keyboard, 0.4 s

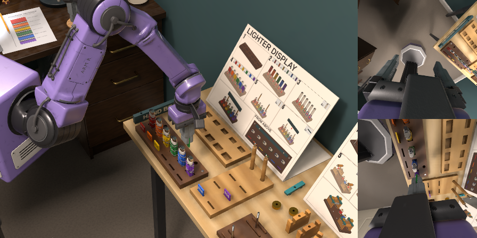R 23 1083 1059, 1 100 0, 86 -1 51, 3. L -276 901 1372, 0 100 0, 86 0 -51, 94. Base. Camera 1225, 0 69 72, 100 0 0

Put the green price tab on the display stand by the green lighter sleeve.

R> a41 f62 w22 x3
